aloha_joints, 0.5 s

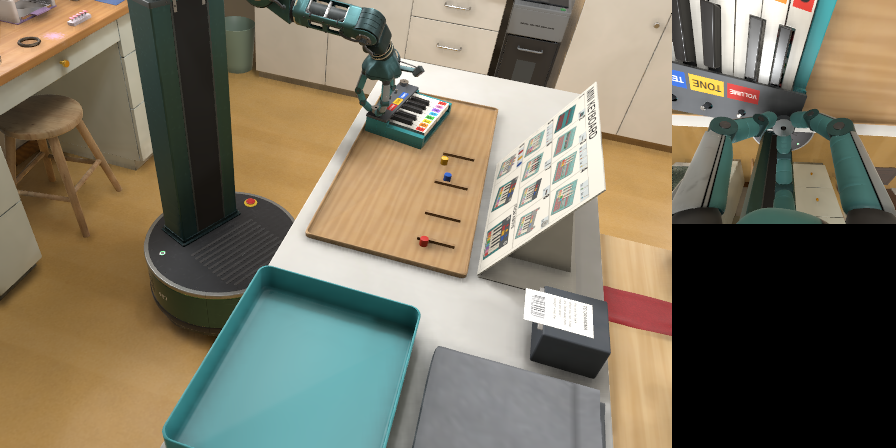R joints -22 12 75 38 -73 107, 418 203 853, -1 0 -100, -4 -100 1, 19, tips 0 -18 151, 15 9 151, -15 9 151. Torso joints 827. Base. Camera 1171 -878 1575, -47 60 -65, 75 66 7
[-0.376, 0.205, 1.311, 0.661, -1.272, 1.874, 0.13, 0.000, -0.018, 0.151, 0.015, 0.009, 0.151, -0.015, 0.009, 0.151, 0.827, 0.000, 0.000, 0.000]

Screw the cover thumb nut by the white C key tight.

[-0.409, 0.140, 1.405, 0.559, -1.098, 2.165, 0.03, 0.000, 0.000, 0.141, -0.006, -0.006, 0.136, 0.005, -0.006, 0.136, 0.827, 0.000, 0.000, 0.000]
